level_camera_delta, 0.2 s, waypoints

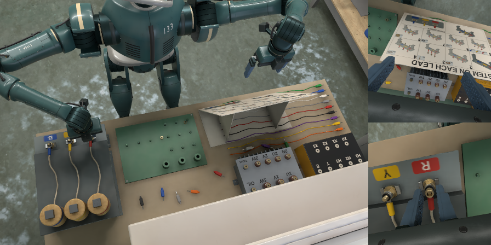R -243 1067 376, -4 100 9, 96 1 30, 22. L 366 806 543, 0 100 0, 97 0 25, 110. Base. Camera 1987, 11 92 38, 99 -11 0

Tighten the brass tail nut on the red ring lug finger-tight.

R500500500500488499500 L499500499 B500500500
